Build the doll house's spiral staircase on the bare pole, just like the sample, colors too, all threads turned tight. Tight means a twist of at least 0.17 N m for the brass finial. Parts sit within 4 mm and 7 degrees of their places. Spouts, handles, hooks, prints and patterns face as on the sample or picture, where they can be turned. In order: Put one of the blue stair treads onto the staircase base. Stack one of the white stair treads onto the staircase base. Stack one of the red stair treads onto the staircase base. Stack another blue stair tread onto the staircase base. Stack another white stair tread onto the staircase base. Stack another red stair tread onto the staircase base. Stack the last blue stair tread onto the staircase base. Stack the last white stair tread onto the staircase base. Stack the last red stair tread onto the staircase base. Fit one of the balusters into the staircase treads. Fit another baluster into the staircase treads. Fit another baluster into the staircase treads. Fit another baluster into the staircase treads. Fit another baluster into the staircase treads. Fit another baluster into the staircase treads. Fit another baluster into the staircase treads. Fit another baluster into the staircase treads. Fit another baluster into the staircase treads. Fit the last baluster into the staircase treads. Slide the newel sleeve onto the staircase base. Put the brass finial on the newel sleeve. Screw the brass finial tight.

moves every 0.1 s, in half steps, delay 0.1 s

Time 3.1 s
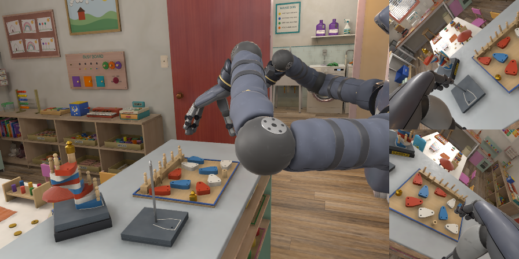C515 R551565528500600500411500545096t515488623i521606624m504606625r487607622l472604602e627545571 L510557454500600500589500455096t515512623i521394624m504394625r487393622l472396602e526541368

hold
R500496500 L500496500
R500486500e500486500 L500486500e500486500
R500474500e500472500 L500474500e500472500
R502462499e500460500 L502462499e500460500
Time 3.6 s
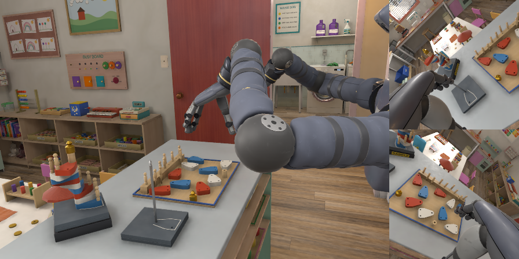C515 R551562528500600500411500545096t515488623i521606624m504606625r487607622l472604602e627542571 L509554454500600500589500455096t515512623i521394624m504394625r487393622l472396602e526538369

R502452499e500454500 L502452499e500454500
R502442499e497450499 L500442500e499450503
R500446500e497450499 L500446500e499450503
R500450500e500452500 L500450500e500452500
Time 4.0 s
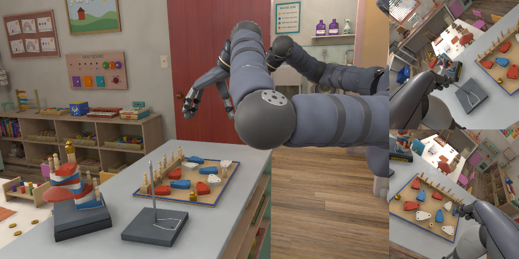C515 R551552528500600500411500545096t515488623i521606624m504606625r487607622l472604602e627534571 L510544454500600500589500455096t515512623i521394624m504394625r487393622l472396602e526530369

R500456500e500456500 L500456500e500456500
R500458500e500458500 L500458500e500458500
R500460500e500458500 L502460499e500458500
R500456500e500456500 L500456500e500456500
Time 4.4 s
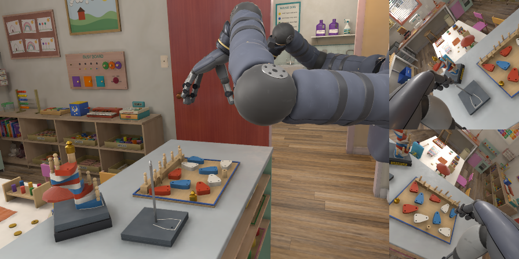C515 R551541528500600500411500545096t515488623i521606624m504606625r487607622l472604602e627522571 L510534454500600500589500455096t515512623i521394624m504394625r487393622l472396602e526518369

R500456500e500456500 L500456500e500456500
R500458500e500458500 L500458500e500458500
R500458500e500458500 L502458499e500458500
R500458500e500458500 L500458500e500458500
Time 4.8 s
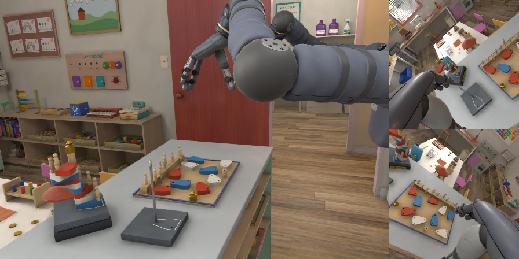C515 R551533528500600500411500545096t515488623i521606624m504606625r487607622l472604602e627515571 L510525454500600500589500455096t515512623i521394624m504394625r487393622l472396602e526511369

R500464500e503460501 L500464500e501460497
R500478500e503470501 L500478500e501470497
L500490500
R500498500 L500498500
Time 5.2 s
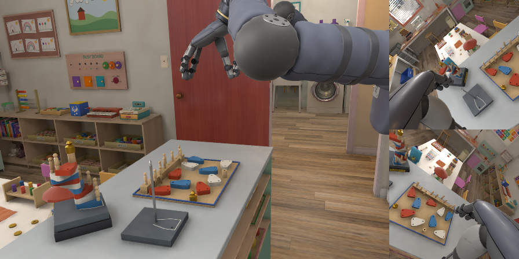C515 R551527528500600500411500545096t515488623i521606624m504606625r487607622l472604602e627506571 L510519454500600500589500455096t515512623i521394624m504394625r487393622l472396602e526502368

hold
hold
R502498499
B501500500
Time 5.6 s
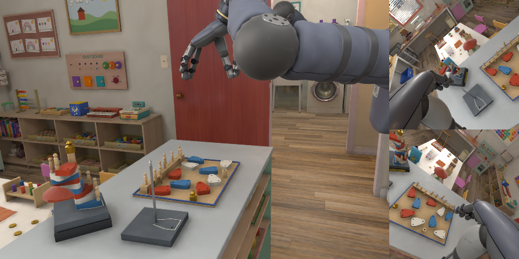C515 R551527528500600500411500545096t515488623i521606624m504606625r487607622l472604602e627506571 L510519454500600500589500455096t515512623i521394624m504394625r487393622l472396602e526503368

B509500500
B521500500
B528500500
B524500500
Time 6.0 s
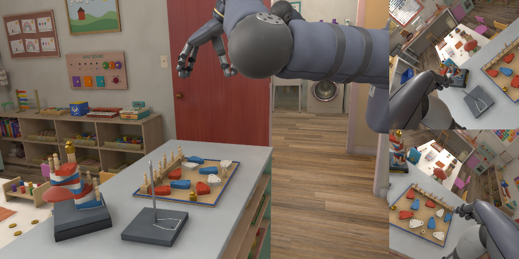C515 R547526530499600500411499545096t515488623i521606624m504606625r487607622l472604602e623506573 L506518456500600500589501455096t515512623i521394624m504394625r487393622l472396602e523502370

B511500501
B501500508
B498500518
B499500531
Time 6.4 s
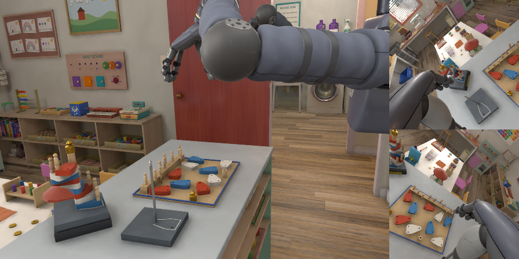C515 R538528533501600499410501544096t515488623i521606624m504606625r487607622l472604602e617506576 L498520458501600499590499457096t515512623i521394624m504394625r487393622l472396602e518502372

R507494491 L509496490 B500500542
B500500552
R478510505 B500500560
L490504502 B501500568
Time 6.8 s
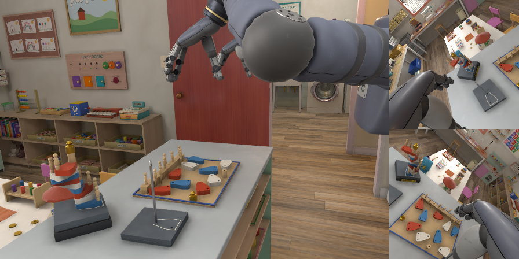C515 R527527516500600500404500529096t515488623i521606624m504606625r487607622l472604602e595506570 L499519435500600500596499471096t515512623i521394624m504394625r487393622l472396602e531503353

R507496495 B501500573
L512494493 B500500577
B499500579
B500500580
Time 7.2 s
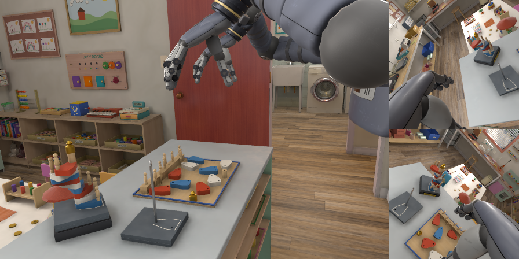C515 R515526492500600500400500510096t515488623i521606624m504606625r487607622l472604602e574506562 L504519408500600500600500490096t515512623i521394624m504394625r487393622l472396602e547503337

L496500502 B500500578
B500500575
B500500570
B500500563
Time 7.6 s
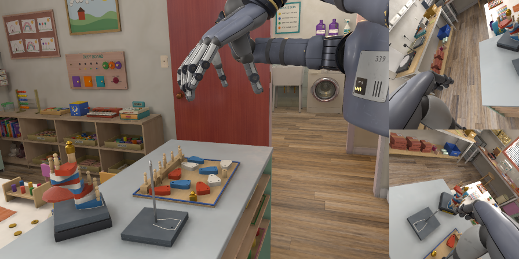C515 R506527463500600500401500487096t515488623i521606624m504606625r487607622l472604602e547506544 L514519378500600500599500513096t515512623i521394624m504394625r487393622l472396602e573503319

B500500555
B500500546
R498500505 L498500505 B500500535
L498500505 B500500523
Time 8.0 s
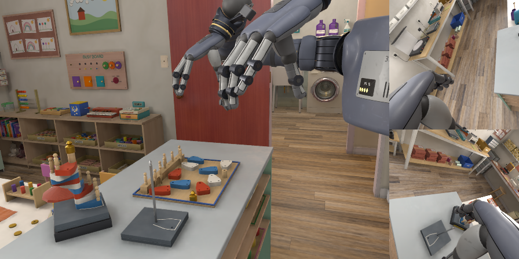C515 R504527442500600500404500472096t515488623i521606624m504606625r487607622l472604602e531506527 L525519360500600500596500529096t515512623i521394624m504394625r487393622l472396602e595503310

B500500512
R502500504 L500500504
R500500504
hold
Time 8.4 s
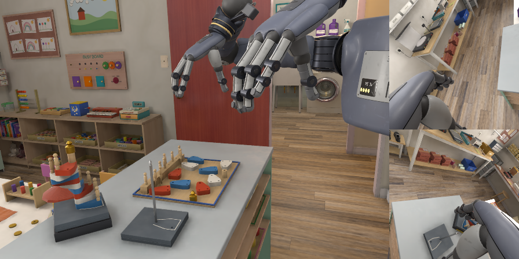C515 R504527438500600500405500468096t515488623i521606624m504606625r487607622l472604602e527506522 L528519357500600500595500532096t515512623i521394624m504394625r487393622l472396602e600503308

hold
L499500498
hold
hold
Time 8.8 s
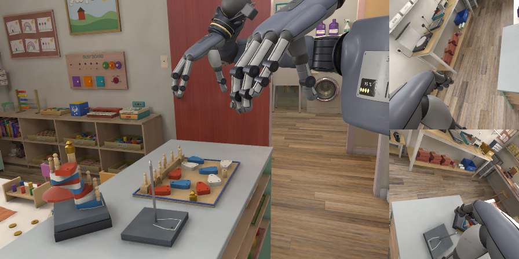C515 R504527438500600500405500469096t515488623i521606624m504606625r487607622l472604602e528506523 L528519357500600500595500532096t515512623i521394624m504394625r487393622l472396602e600503308

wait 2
Rr500498500
Ri501500500m501500500r500475500l501490505
Ri502500500m502500500r501445484l504460505
Ri502500500r502441459l507438483
Rr502462446l506448457
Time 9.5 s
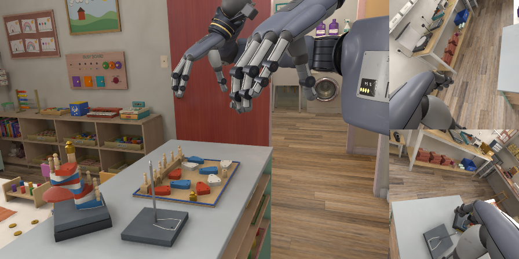C515 R504527438500600500405500469096t515488623i522605624m505606625r488578620l473590608e528506523 L528519357500600500595500532096t515512623i521394624m504394625r487393622l472396602e600503308

Rr501487462l503476456
Rl500497473
Rr501500496l500500493
R499506503l501500498
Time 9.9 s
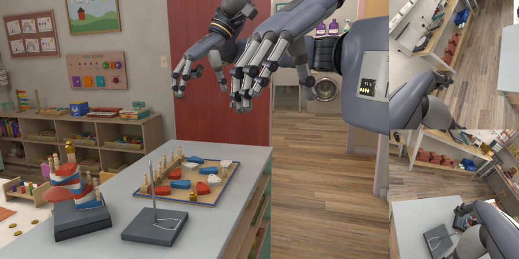C515 R504527439500600500405500469096t515488623i523606624m506606625r489540567l478539562e528506523 L528519357500600500595500532096t515512623i521394624m504394625r487393622l472396602e600503308

R499526513500496500500l501500498
R496548528503490501500l501500498
R491566550503482501500l500500499
R487572566503478503500t500505501i500492501m500495500l500501499
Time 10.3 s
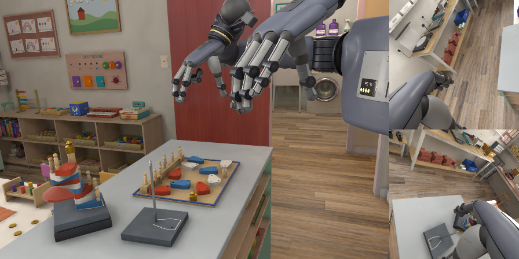C515 R504532441500600501406500465096t515488623i523606624m506606625r490540566l479538560e529509527 L528519356500600500595500532096t515512623i521394624m504394625r487393622l472396602e600503308

R487572577505474502500t500512501i500485501m500488500
R486570580505472502500i501486501m500488500
R486568580506472504500t500513500i501489500m500488500
R486568580504472505500t500507500i500496500m500489500
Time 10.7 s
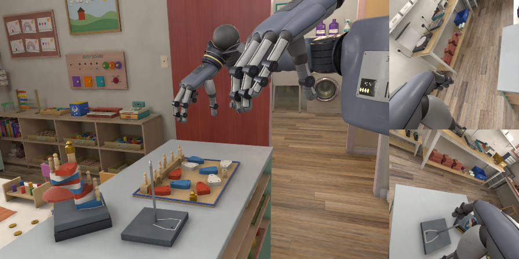C515 R500547457498600504414500448081t515498624i523592626m506596625r491540566l479539559e542517544 L528519357500600500595500532096t515512623i521394624m504394625r487393622l472396602e600503308

R486568580504472505500t500507500i500496500m500495500
R487570582504472505500t500502500i500501500m501500500
R487570582504472505500t500509500i500496500m500498500r500500499
R485568582504472505500t500501500i500501500m500499500
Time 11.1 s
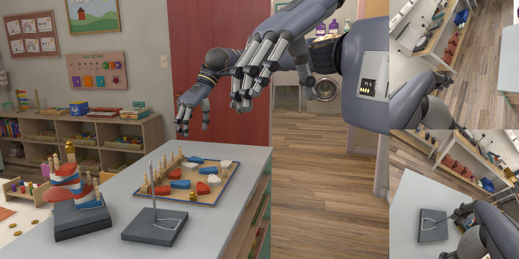C515 R497562474493600507427500432066t515506624i524587626m506588625r491540566l479539559e558517557 L528519357500600500595500532096t515512623i521394624m504394625r487393622l472396602e600503308

R484568581504470505500t500509500i500496500m500495500l500500499
R486568580504470505500t500498500i500500499m500499500l500500501
R486568580504472505500i500499500r500500501
R487568582505472507500i500501500l500500501
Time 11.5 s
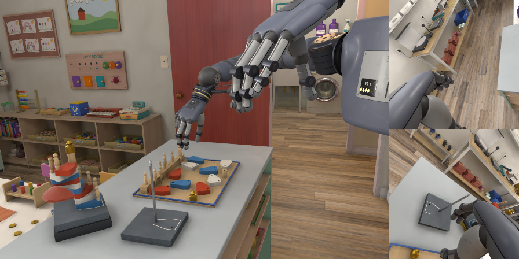C515 R494579494488599508445500416058t515511624i524584625m506585625r491540566l479539559e569515564 L528519357500600500595500532096t515512623i521394624m504394625r487393622l472396602e600503308

R485570582503470507500
R485570582503470507500
R484568581503470507500
R488568579502470506500
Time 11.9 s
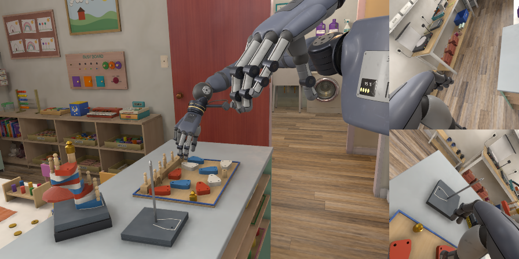C515 R490594512482598507464500407062t515509624i524585625m506585625r491540566l479539560e570516564 L528519357500600500595500532096t515512623i521394624m504394625r487393622l472396602e600503308

R486566575502472506500
R488562568500476506500
R492546547500482506500
R495528528502488504500
